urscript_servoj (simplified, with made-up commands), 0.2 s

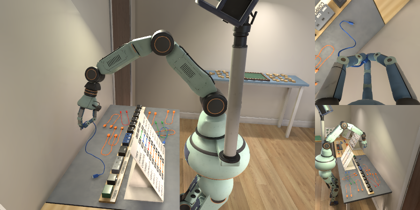R joints -4 33 86 21 44 -30, 614 104 276, 23 27 -94, 91 29 30, 7, tips 0 -12 146, 9 5 145, -10 6 146. Torso joints 313. Base. Camera 191 1072 843, 6 -91 -41, -100 -8 4
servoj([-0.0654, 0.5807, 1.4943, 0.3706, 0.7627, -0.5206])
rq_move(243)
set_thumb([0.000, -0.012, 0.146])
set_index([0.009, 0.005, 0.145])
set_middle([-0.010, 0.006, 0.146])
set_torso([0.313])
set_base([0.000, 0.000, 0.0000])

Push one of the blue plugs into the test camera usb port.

servoj([-0.0406, 0.6165, 1.5321, 0.2976, 0.6857, -0.4032])
rq_move(255)
set_thumb([-0.001, -0.008, 0.143])
set_index([0.007, 0.003, 0.144])
set_middle([-0.004, 0.000, 0.142])
